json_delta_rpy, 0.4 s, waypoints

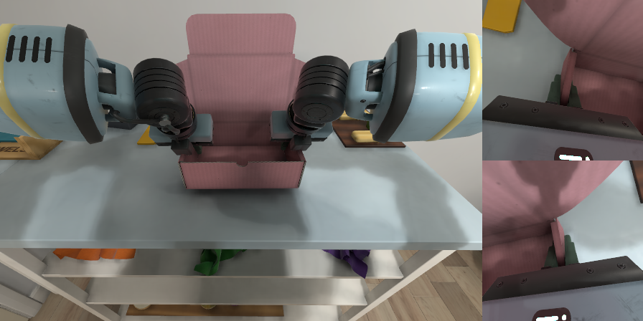R 631 -114 52, 55 0 -84, 1 -100 0, 9. L 618 111 49, 54 0 -84, 1 -100 1, 9. Base. Head 0 40. Camera 231 1 332, 77 0 -64, 0 -100 0

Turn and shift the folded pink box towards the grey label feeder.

{"right": {"position": {"x": -0.6, "y": -0.1, "z": 0.5}, "rotation": {"roll": 0.6, "pitch": -0.1, "yaw": 0.8}, "grip": 0.06}, "left": {"position": {"x": 0.2, "y": -0.3, "z": -0.3}, "rotation": {"roll": 0.2, "pitch": 0.2, "yaw": 0.1}, "grip": 0.06}, "base": {"forward": 24.8, "left": -58.3, "turn_left": 6.6}}
